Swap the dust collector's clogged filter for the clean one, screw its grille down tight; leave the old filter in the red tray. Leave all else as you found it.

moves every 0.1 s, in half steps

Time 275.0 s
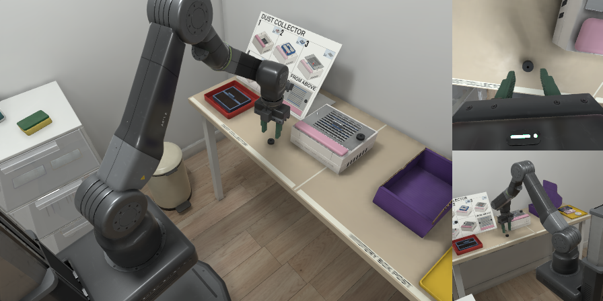C546 R526680440500600500578500438045e473557400

hold
R500498500500500500500
R498498499
R498502499
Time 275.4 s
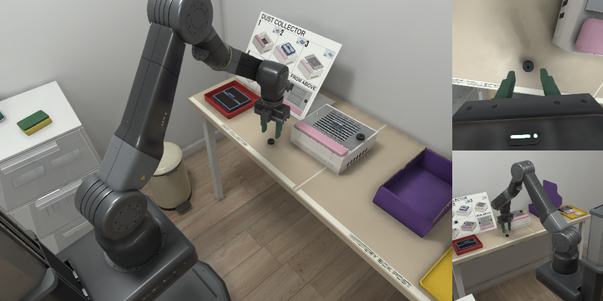C546 R526680440500600500578500438045e473557400

R500518497
R501534498
R500538500
R500532500
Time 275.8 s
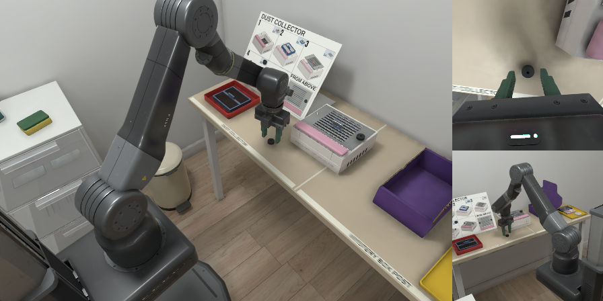C546 R526687441500600500578500438045e475560402

R498524499
R500520497
hold
R498502499
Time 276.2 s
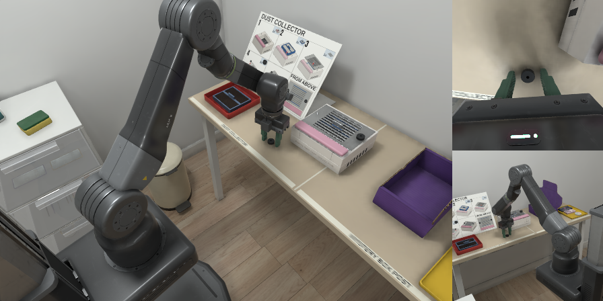C546 R526691440500600500578500438045e476563404

R498498499500500500465
hold
hold
hold
hold
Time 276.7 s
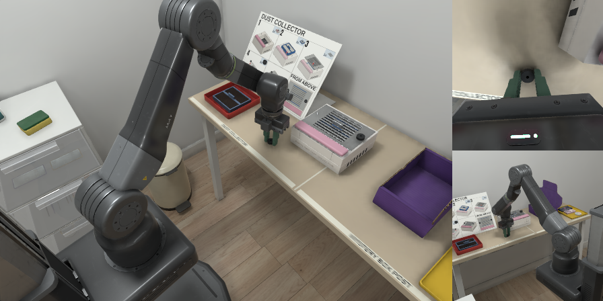C546 R526691440500600500578500438024e476563404

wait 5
R500500497
hold
hold
hold
R500484497
R501464498500496500500
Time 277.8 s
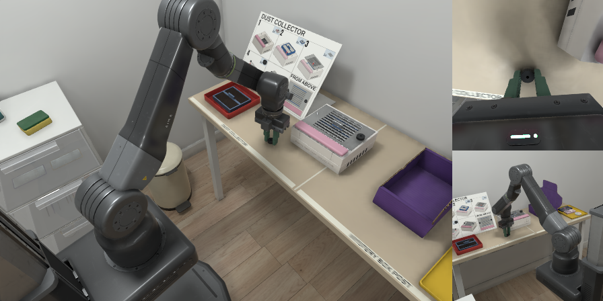C546 R526689440500600500578500438024e476562403

R504442501500476500500
R510432503500452500500
R515432503500426500500
R518438506500408500500
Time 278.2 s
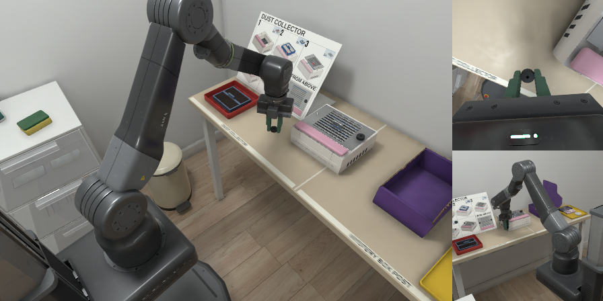C546 R529675441500600500597500476024e473556399

R527444510500400500500
R536454511500398500500
R547466514500398500500
R552476518500398500500
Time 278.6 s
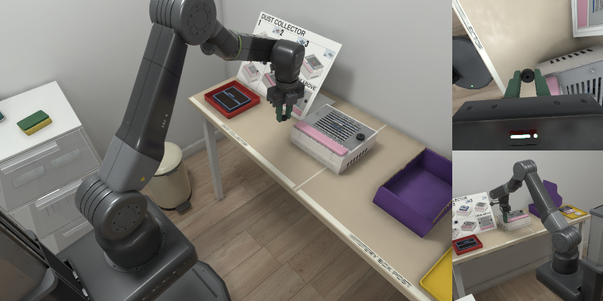C546 R538666444500600500586500550024e474556397

R556486518500398500500
R558492519501398498500
R558496519501398498500
R556498518500398500500
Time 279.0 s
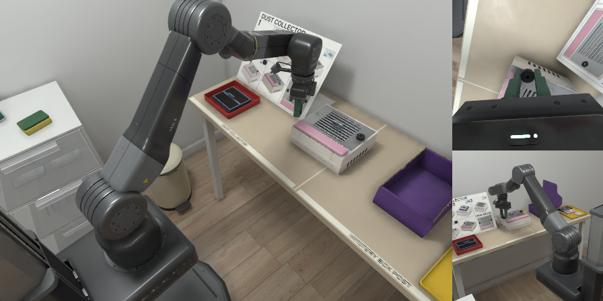C546 R550664449500600500527500596024e481563400

R559498518500398500500
R560498519501402498500
R560496519501422498500
R554496517500448500500
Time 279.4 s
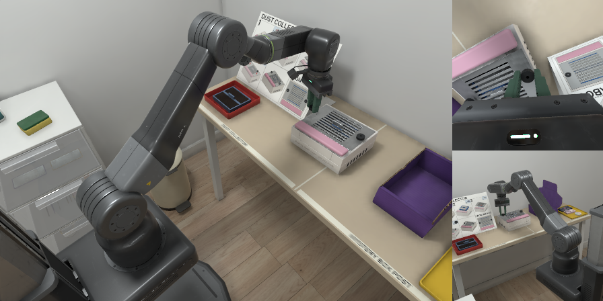C546 R563664453500600500464500593024e489574404

R538502513500472500500
R520510507
R506508502501498498500
hold
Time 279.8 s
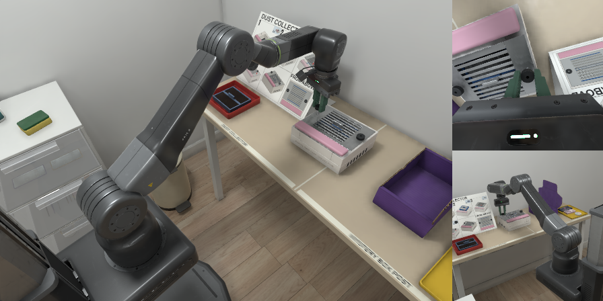C546 R568666455500600500456500590024e493580406

hold
hold
R498504499
R498510499
R498512499
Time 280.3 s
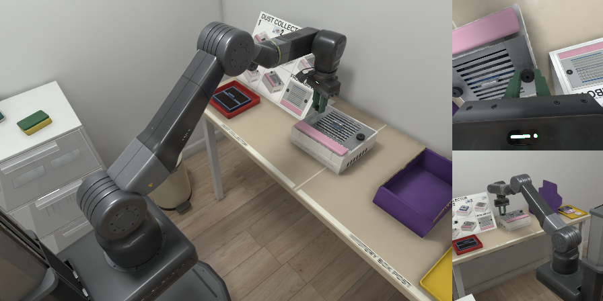C546 R568667454500600500457500590024e493580406

R500508500
R500506500
R498504499
R498504499
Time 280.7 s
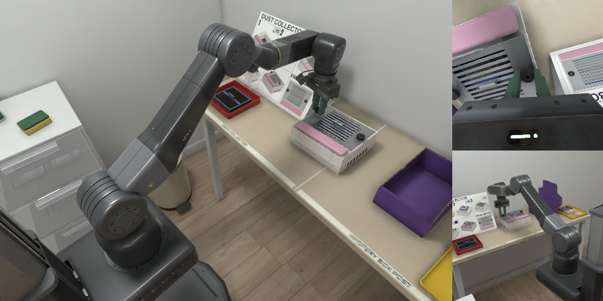C546 R568669455500600500457500590024e494581406

R498504499
R498506499
R498506499
hold
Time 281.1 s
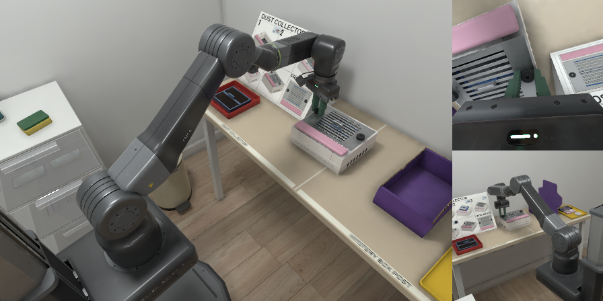C546 R568670455500600500457500590024e494582406

hold
R498500499500548500500
R498500499500596500500
R498500499500614500500
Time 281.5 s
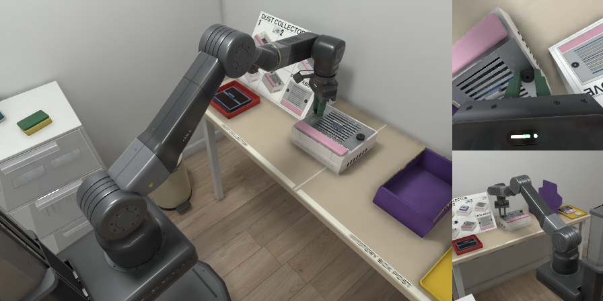C546 R568670455500600500480500598024e494582406

R498500499500616500500
R498500499500616500500
R500500500500616500500
R500500500500616500500
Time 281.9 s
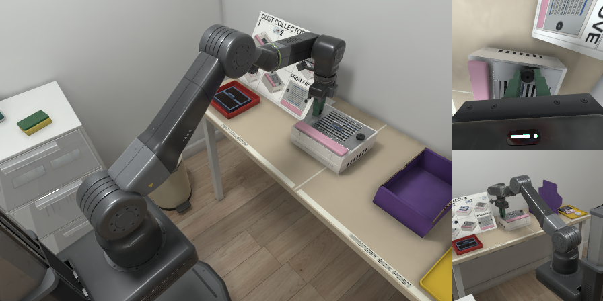C546 R568670455500600500570500572024e494582406

R500500500500616500500
R500500500500616500500
R500500500501616498500
R500500500501616498500
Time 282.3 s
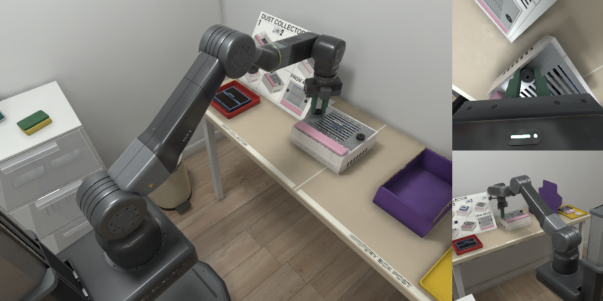C546 R568670455500600500600500493024e494582406

R500500500500616500500
R501500498500616500500
R501500498500616500500
R501500498500616500500
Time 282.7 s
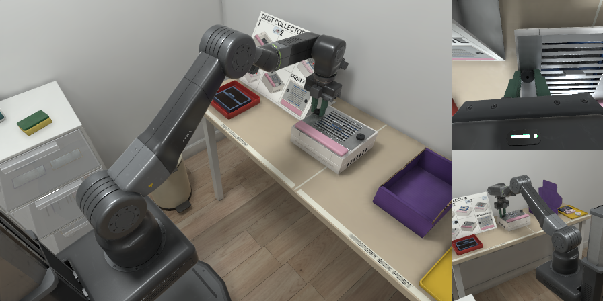C546 R568670455500600500558500419024e494582406

R501500498500616500500
R500500497500616500500
R500500497500616500500
R500500497500616500500
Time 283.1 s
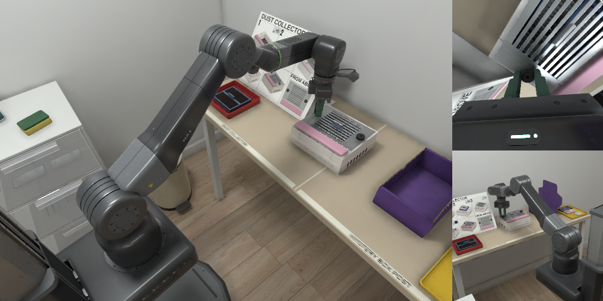C546 R568671455500600500476500403024e494582406

R500500497498616499500
R500500497500618500500
R500500497500618500500
R498500499500616500500
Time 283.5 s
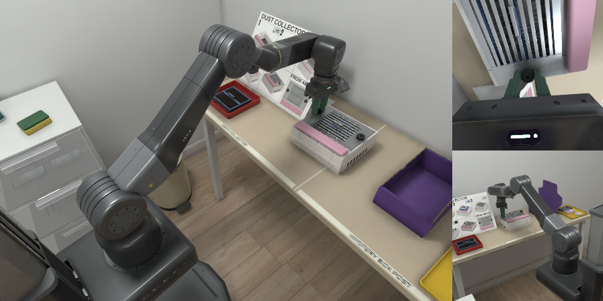C546 R568671455500600500410500457024e494582406

R498500499500608500510
R498500499500568500500
hold
hold
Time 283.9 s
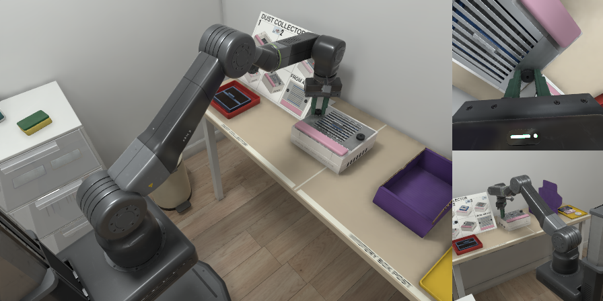C546 R568671455500600500400500508024e494582406

hold
R500498497500500500500
R498496499500492500500
R498496499500452500500
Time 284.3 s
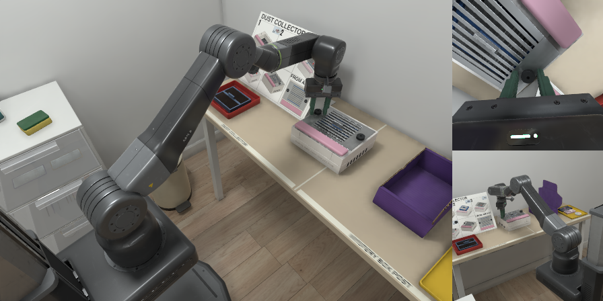C546 R568671454500600500400500505034e494582406

R497498500500408500500
R498500499500388500500
R498498499500384500500
R498498499500384500500
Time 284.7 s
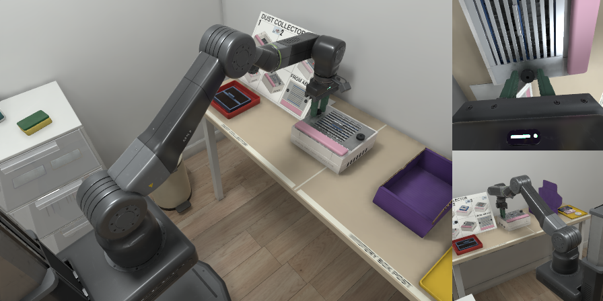C546 R568671455500600500424500435034e494582406

R498498499500384500500
R498498499500384500500
R498498499500384500500
R498498499500384500500
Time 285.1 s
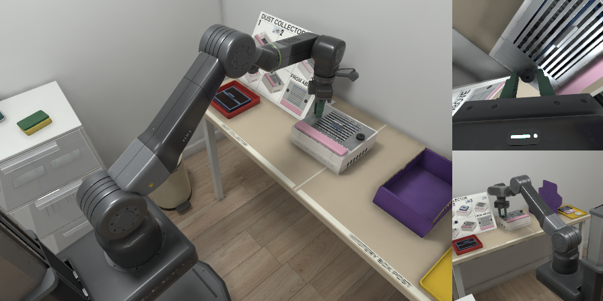C546 R568671455500600500502500400034e494582406

R498498499500384500500
R498498499500384500500
R498498499500384500500
R498498499500384500500
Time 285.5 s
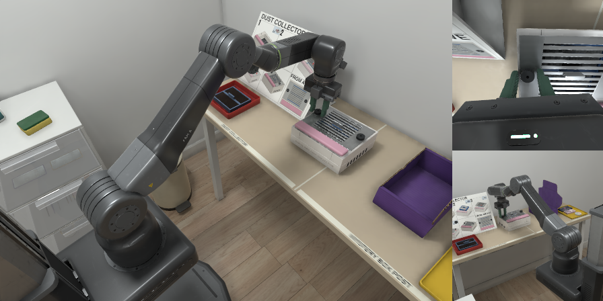C546 R568671455500600500578500437034e494582406

R498498499500384500500
R498500499500384500500
R498500499500384500500
R500498497500384500500
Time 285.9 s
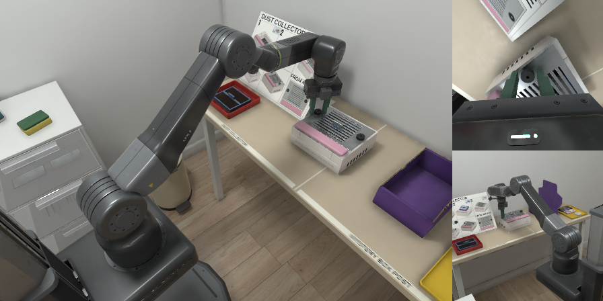C546 R568671455500600500598500519034e494582406

R500498497500384500500
R498498499500384500500
R498498499500384500500
R500498500501384498500
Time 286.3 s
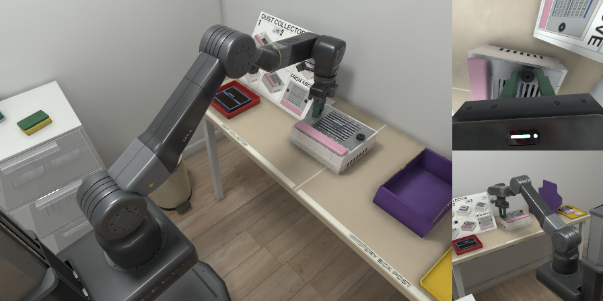C546 R568671455500600500558500582034e494582406

R500498500501384498500
R498498499500384500500
R498498499500392500476
R498498499500434500500
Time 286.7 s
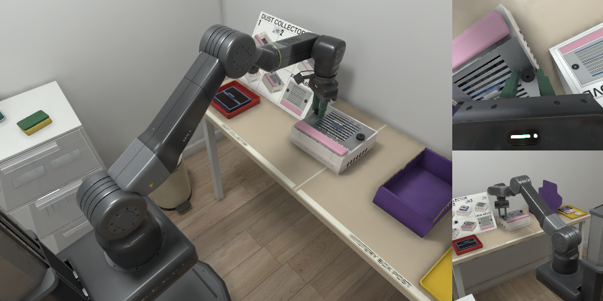C546 R568671455500600500466500594034e494582406

R498498499500476500500
hold
hold
hold
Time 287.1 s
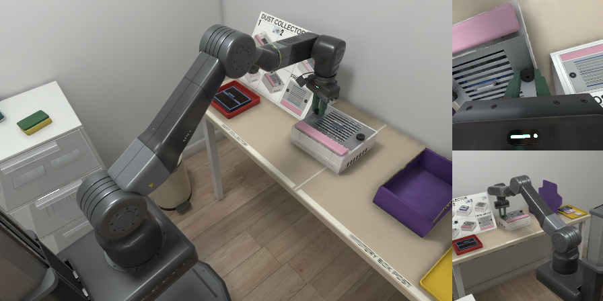C546 R568671455500600500456500590024e494582406

R498498499500510500500
R498498499500550500500
R498500499500592500500
R498500499500612500500
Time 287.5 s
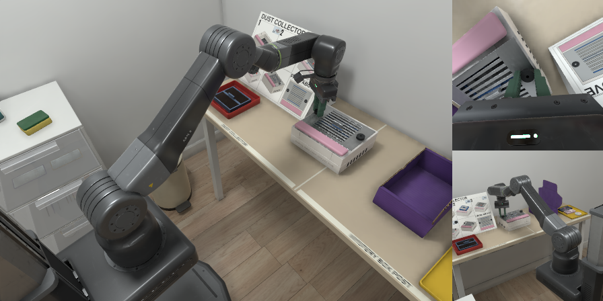C546 R568671455500600500491500600024e494582406

R498500499500614500500
R498500499500616500500
R498500499500616500500
R498500499500616500500
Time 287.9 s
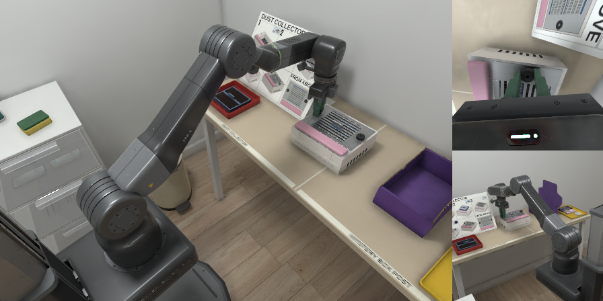C546 R568671455500600500570500571024e494582406

R498500499500616500500
R498500499500616500500
R500498500500616500500
R500498500500616500500
